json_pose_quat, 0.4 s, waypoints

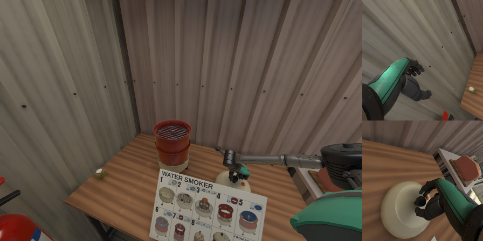R 400 -499 93, -1 0 -100, 0 -100 0, 40, tips 15 19 124, 24 74 125, 7 75 125, -10 41 64, -21 39 58. L 560 319 613, 37 8 -93, -91 -15 -38, 58, tips 15 -10 124, 21 -83 125, 4 -83 126, -13 -84 122, -27 -86 109. Base. Head -23 26. Camera 102 -35 691, 81 -35 -47, -38 -92 1
{"right": {"position": [0.400, -0.499, 0.093], "rotation": [0.002, -1.000, 0.001, 0.003], "gripper": 0.040, "thumb": [0.015, 0.019, 0.124], "index": [0.024, 0.074, 0.125], "middle": [0.007, 0.075, 0.125], "ring": [-0.010, 0.041, 0.064], "little": [-0.021, 0.039, 0.058]}, "left": {"position": [0.560, 0.319, 0.613], "rotation": [0.152, -0.748, 0.635, -0.119], "gripper": 0.058, "thumb": [0.015, -0.010, 0.124], "index": [0.021, -0.083, 0.125], "middle": [0.004, -0.083, 0.126], "ring": [-0.013, -0.084, 0.122], "little": [-0.027, -0.086, 0.109]}, "base": [0.000, 0.000, 0.000], "head": [-0.394, 0.450]}

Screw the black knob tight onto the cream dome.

{"right": {"position": [0.399, -0.499, 0.093], "rotation": [0.001, -0.924, -0.383, 0.000], "gripper": 0.036, "thumb": [0.015, 0.022, 0.124], "index": [0.024, 0.073, 0.125], "middle": [0.007, 0.072, 0.125], "ring": [-0.010, 0.040, 0.066], "little": [-0.021, 0.039, 0.059]}, "left": {"little": [-0.027, -0.085, 0.109]}}
